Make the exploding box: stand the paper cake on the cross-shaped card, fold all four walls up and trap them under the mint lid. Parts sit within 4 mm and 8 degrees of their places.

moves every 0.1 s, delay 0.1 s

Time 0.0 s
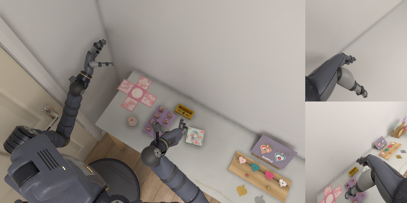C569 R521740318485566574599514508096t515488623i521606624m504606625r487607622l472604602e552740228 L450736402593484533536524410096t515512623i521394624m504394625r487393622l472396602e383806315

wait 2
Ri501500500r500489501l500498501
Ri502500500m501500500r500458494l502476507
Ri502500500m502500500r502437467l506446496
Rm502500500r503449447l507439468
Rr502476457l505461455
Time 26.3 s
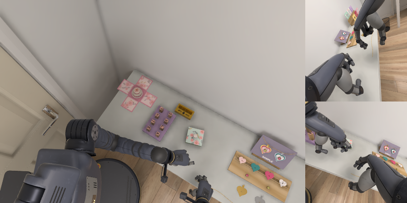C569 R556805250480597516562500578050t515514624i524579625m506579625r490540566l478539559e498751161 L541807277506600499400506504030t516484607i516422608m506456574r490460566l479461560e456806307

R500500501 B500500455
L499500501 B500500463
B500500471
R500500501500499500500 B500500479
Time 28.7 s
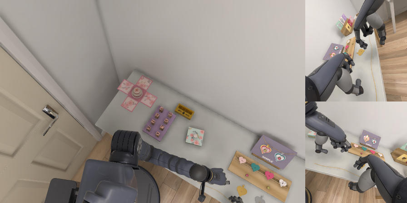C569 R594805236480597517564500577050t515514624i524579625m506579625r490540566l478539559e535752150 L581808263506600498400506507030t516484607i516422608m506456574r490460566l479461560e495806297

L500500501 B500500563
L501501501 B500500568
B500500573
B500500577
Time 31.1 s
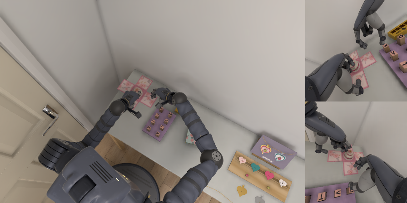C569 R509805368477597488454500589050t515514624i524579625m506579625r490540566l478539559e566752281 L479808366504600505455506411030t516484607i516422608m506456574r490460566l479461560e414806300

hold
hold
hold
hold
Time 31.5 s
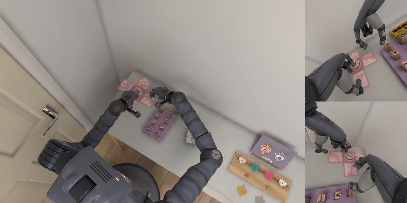C569 R508805368477597488453500589050t515514624i524579625m506579625r490540566l478539559e565752282 L478807366504600505456506411030t516484607i516422608m506456574r490460566l479461560e414806300

Ri500501500
Rt515506501i500511500m500505501r500500501
Rt542529493i501533495m500520502r499500517l501498505
Rt552551477i502547485m499544497r496527549l497507529
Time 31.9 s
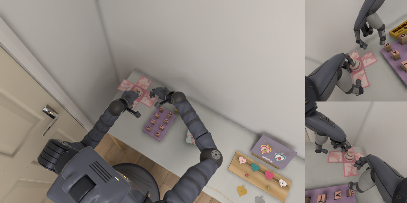C569 R508805368477597488454500589051t519515625i524582625m506580625r490540566l478539559e565752281 L478807366504600505456506411030t516484607i516422608m506456574r490460566l479461560e414806300

Rt536566460i502546477m498560482r493579546l487543544
Rt504563455m498546480r493598515l477576525
Rt486542470i500513489m499525485r496574487l483574497
Rt485522483i500507493r499531483l495539486
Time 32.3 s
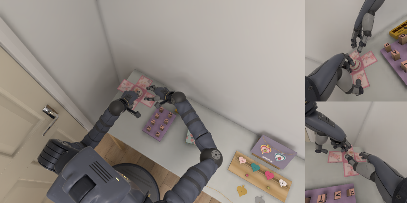C569 R508805368477597488454500589040t572582589i526635605m505640613r484609619l464577606e565752281 L478807366504600505455506411030t516484607i516422608m506456574r490460566l479461560e414806300

Rt493505498i501500500m500495504r500509492l502510493
Rt495494509i502493507m500448520r501478513l502496503
Rt491485517i502478517m501403497r505423512l507459514
Rt481479517i502474517m501407456r507400474l515425492
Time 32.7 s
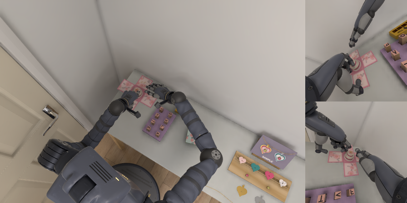C569 R508805368477597488454500589011t555599580i528635605m505616625r483627612l461613594e565752281 L478807366504600505455506411030t516484607i516422608m506456574r490460566l479461560e414806300

Rt481483511m499446442r506428445l516430461
Rt484492503i500489506r503474445l516464454
Rt493496501l506495470
Rt498497502m500500493r500500492l501501491
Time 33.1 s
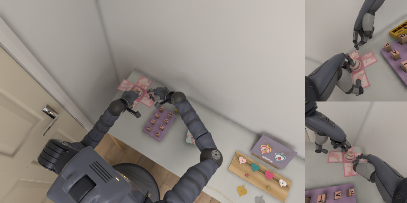C569 R508805368477597488454500589000t535581594i529612620m505540571r490537567l478536565e565752281 L478807366504600505455506411030t516484607i516422608m506456574r490460566l479461560e414806300

R499501500t500497501i500499500l500501496
R491508500l500500498 L498501499e494500502
R483516499501499501500 L495501498e488499503
R479526500503499502500l500500499 L493502497500501500500e485499503
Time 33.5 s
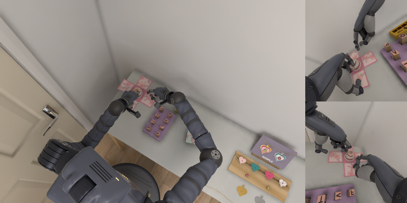C569 R506807368477597488453499588000t533578595i529610621m505540564r490538559l478537555e564754282 L478808366504600505456506411030t516484607i516422608m506456574r490460566l479461560e412806301

R481532502506499502500 L492503496e484499502
R486536503507499503500 L491504496500502500500
R492534504507500504500 L491503496
R494529503505500503500 L489503495500501500500
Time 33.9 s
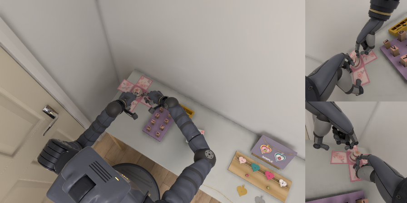C569 R499819369474596494452492587000t533578595i529610621m505540564r490538559l478537554e560761282 L474809364504600505454506411030t516484607i516422608m506456574r490460566l479461560e407806301

R495523502503500501500 L488504494500502500500
R497517502 L486505494
R497512500 L485506494500502500500
R493506497 L486505494
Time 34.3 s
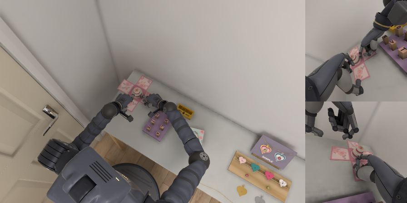C569 R497830370471596499452487587000t533578595i529610621m505540564r490538559l478537554e555768281 L469810362504600505452507413030t516484607i516422608m506456574r490460566l479461560e401806297

R489502492 L486505494501502501500
R486501489500500500500 L486506494
R486501489e504498498 L486507494500502500500
R485501490i500498501 L489509495
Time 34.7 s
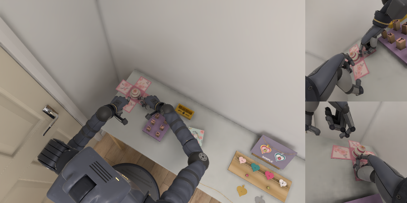C569 R493831368471596499453486587000t533578595i529611621m505540564r490538559l478537554e555769280 L463813360504600506450507414030t516484607i516422608m506456574r490460566l479461560e393805293

R486501490 L492512497500501500500
R486501490 L496513498
R487500491i500497501 L499513499
R492499494496500498500 L500512500
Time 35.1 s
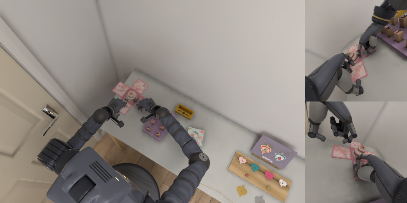C569 R487831364471596500453486587000t533578595i529611621m505540564r490538559l478537554e556769279 L460817358504600506448507415030t516484607i516422608m506456574r490460566l479461560e388804289

R497498498493500496500 L500510500
R499497501491500495500i499497501 L500509500
R499498501491500496500 L500508500
R500502500494499497500i499497502 L500506500
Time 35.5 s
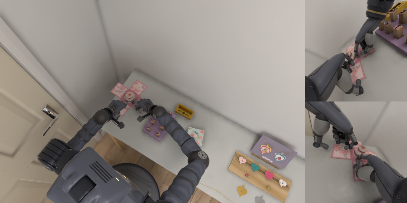C569 R485830362475596493453494588000t533578595i529611621m505540564r490538559l478537554e555767282 L460822358504600506448507415030t516484607i516422608m506456574r490460566l479461560e387804287

R500507500i499497502 L500504500
Ri499496502 L500503501
Ri499497501
Ri499496501
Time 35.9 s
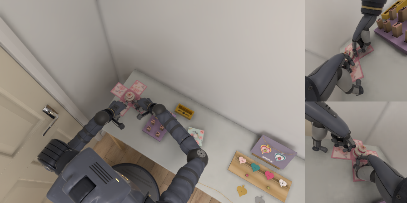C569 R485829362476596490452497588000t533578595i529611621m505540564r490538559l478537554e554766283 L460824357504600506448507415030t516484607i516422608m506456574r490460566l479461560e387804286

hold
R499507499i498496501
hold
L500500501
R500507499i498495502
hold
R500507499497500498500
